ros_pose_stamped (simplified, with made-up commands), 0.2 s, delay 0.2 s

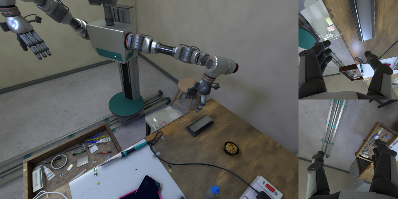R 629 15 1156, 0 0 -100, 0 100 0, 126, tips 0 -75 145, 23 74 147, 0 74 147, -23 74 147. L 344 772 903, 17 -17 -97, 81 59 4, 88, tips 0 54 145, 23 -52 147, 0 -52 147, -23 -52 147. Base. Camera 934 787 1437, -65 -32 -69, -46 89 1
right_pose: {position: {x: 0.6287, y: 0.0146, z: 1.1559}, orientation: {x: 0.000, y: 1.000, z: 0.000, w: 0.001}}
right_gripper: {position: 0.1261}
right_thumb: {thumb_x: 0.0000, thumb_y: -0.0753, thumb_z: 0.1451}
right_index: {index_x: 0.0230, index_y: 0.0736, index_z: 0.1467}
right_middle: {middle_x: 0.0000, middle_y: 0.0736, middle_z: 0.1467}
right_ring: {ring_x: -0.0230, ring_y: 0.0736, ring_z: 0.1467}
left_pose: {position: {x: 0.3436, y: 0.7715, z: 0.9035}, orientation: {x: 0.454, y: 0.883, z: -0.037, w: 0.116}}
left_gripper: {position: 0.0879}
left_thumb: {thumb_x: 0.0000, thumb_y: 0.0535, thumb_z: 0.1452}
left_index: {index_x: 0.0230, index_y: -0.0521, index_z: 0.1469}
left_middle: {middle_x: 0.0000, middle_y: -0.0521, middle_z: 0.1469}
left_ring: {ring_x: -0.0230, ring_y: -0.0521, ring_z: 0.1469}
base: {forward: 0.0000, left: 0.0000, turn_left: 0.000}

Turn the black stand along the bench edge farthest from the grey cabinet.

right_pose: {position: {x: 0.6286, y: 0.0148, z: 1.1557}, orientation: {x: 0.000, y: 1.000, z: 0.000, w: 0.000}}
left_pose: {position: {x: 0.3384, y: 0.8441, z: 0.8826}, orientation: {x: 0.285, y: 0.949, z: -0.033, w: 0.126}}
left_thumb: {thumb_x: 0.0000, thumb_y: 0.0531, thumb_z: 0.1458}
left_index: {index_x: 0.0230, index_y: -0.0524, index_z: 0.1469}
left_middle: {middle_x: 0.0000, middle_y: -0.0524, middle_z: 0.1469}
left_ring: {ring_x: -0.0230, ring_y: -0.0524, ring_z: 0.1469}
